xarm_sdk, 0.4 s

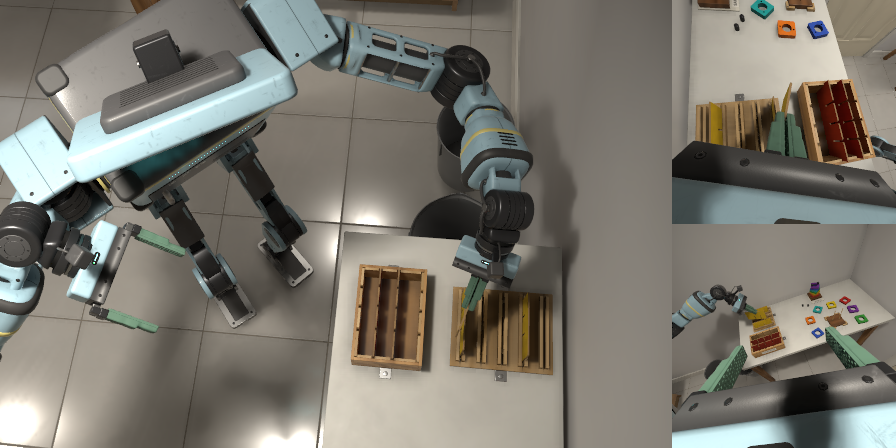R 374 -190 505, 67 53 -53, 63 -78 2, 110. L 612 244 163, 31 -56 -77, -87 -49 0, 2. Base. Camera 812 -127 1533, -33 18 -93, 59 80 -5
right.set_servo_cartesian([374.3, -190.4, 504.6, 177.9, -58.3, 40.8])
right.set_gripper_position(850)
left.set_servo_cartesian([612.0, 244.4, 163.3, -180.0, -39.9, -60.8])
left.set_gripper_position(15)
base.move(0.0, 0.0, 0.0)

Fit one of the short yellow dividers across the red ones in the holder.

right.set_servo_cartesian([374.3, -190.4, 504.7, 177.9, -58.3, 40.8])
left.set_servo_cartesian([578.9, 225.0, 162.7, -180.4, -39.1, -77.9])
left.set_gripper_position(3)
base.move(0.1, 0.0, 0.0)
